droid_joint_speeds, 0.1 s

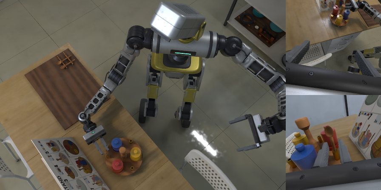R joints 10 19 25 68 -81 69 -92, 525 -335 106, 76 64 -8, 64 -77 -1, 24. L joints 59 60 -31 93 -66 89 -43, 467 248 380, 16 -75 -65, -97 -24 4, 110. Torso joints 432. Base. Camera 864 -127 1511, -43 -3 -90, -10 99 2

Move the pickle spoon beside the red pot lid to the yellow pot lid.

[0.06, 0.48, -0.17, 0.21, -0.09, 0.26, 0.54, 0.79, 0.00, 0.00, 0.00, 0.00, 0.00, 0.00, 0.00, 0.00, 0.001, 0.000, 0.000, 0.00]
